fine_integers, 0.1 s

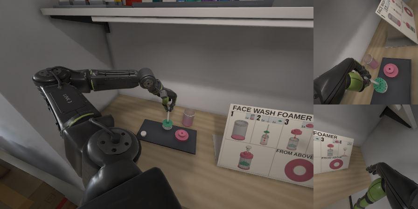R 545 -162 358, 0 0 -100, 100 0 0, 96, tips 15 -12 123, 21 106 124, 4 106 125, -13 107 122, -28 104 102. L 342 472 179, 3 -1 -100, -100 -2 -3, 0, tips 15 -39 125, 24 -51 125, 7 -54 125, -10 -40 62, -21 -39 56. Base. Head 62 38. Camera 62 78 585, 37 69 -62, 88 -47 0
54472,-16165,35805,-22203,-22207,42,9600,1496,-1203,12307,2111,10565,12424,395,10633,12532,-1254,10669,12163,-2815,10436,10223,34220,47159,17902,-22335,21894,-374,0,1468,-3889,12453,2423,-5121,12536,662,-5374,12513,-1000,-4046,6228,-2109,-3949,5629,0,0,0,10815,6647

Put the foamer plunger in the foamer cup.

54505,-16168,35798,-22201,-22202,48,9600,1492,-1200,12307,2112,10562,12425,393,10631,12533,-1256,10666,12164,-2816,10434,10224,36879,47166,20850,-20977,23239,-389,0,1491,-4305,12327,2347,-4883,12446,648,-5180,12414,-1006,-4132,6169,-2055,-3945,5583,4,-2,2,10810,6645
